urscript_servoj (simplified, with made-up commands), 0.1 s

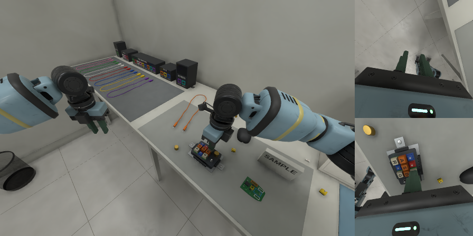R joints 107 33 -76 105 81 -98 24, 492 -131 52, 0 2 -100, 72 -69 -2, 0. L joints 110 50 -73 94 84 -99 43, 548 304 80, -1 0 -100, 0 -100 0, 30. Torso joints 351. Base. Head 0 43. Camera 216 0 455, 73 0 -68, 0 -100 0
right: servoj([1.8648, 0.5804, -1.3224, 1.8396, 1.4107, -1.7153, 0.4169])
right: rq_move(255)
left: servoj([1.9243, 0.8743, -1.2824, 1.6469, 1.4683, -1.7285, 0.7527])
left: rq_move(185)
set_torso([0.351])
set_base([0.000, 0.000, 0.0000])
set_head([-0.0013, 0.7510])

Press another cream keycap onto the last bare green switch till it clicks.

right: servoj([1.8589, 0.5824, -1.3485, 1.8335, 1.4002, -1.6880, 0.4127])
left: servoj([1.9223, 0.8729, -1.2837, 1.6437, 1.4671, -1.7266, 0.7510])
set_base([0.000, 0.000, -0.0001])
set_head([-0.0008, 0.7500])
